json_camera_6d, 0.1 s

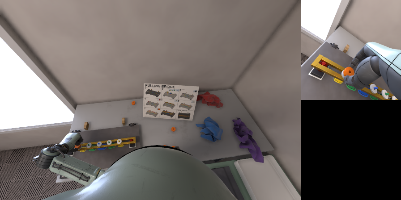R -474 295 802, -1 60 80, -5 -80 60, 14, tips 19 33 149, 20 79 150, 8 54 76, -14 51 67. Base. Head 10 53. Camera 948, 0 -61 -80
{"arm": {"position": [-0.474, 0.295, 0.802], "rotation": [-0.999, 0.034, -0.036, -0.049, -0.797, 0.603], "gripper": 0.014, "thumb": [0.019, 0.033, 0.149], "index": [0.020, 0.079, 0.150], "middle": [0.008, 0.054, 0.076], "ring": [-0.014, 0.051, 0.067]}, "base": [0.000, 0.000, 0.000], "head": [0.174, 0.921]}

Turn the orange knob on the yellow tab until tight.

{"arm": {"position": [-0.474, 0.296, 0.801], "rotation": [-0.958, -0.229, 0.174, 0.288, -0.764, 0.577], "gripper": 0.000, "thumb": [0.022, 0.053, 0.143], "index": [0.023, 0.059, 0.144], "middle": [0.008, 0.055, 0.076], "ring": [-0.014, 0.051, 0.067]}, "base": [0.000, 0.000, 0.000], "head": [0.172, 0.921]}
